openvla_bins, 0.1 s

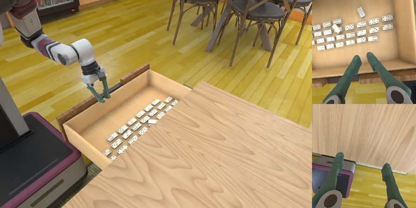R -352 352 404, -5 74 67, -62 50 -60, 100. L -217 -28 878, 26 82 51, -55 56 -62, 17. Camera 751, 5 -74 -67

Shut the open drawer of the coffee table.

128 128 128 128 128 128 255 113 120 136 133 125 136 42
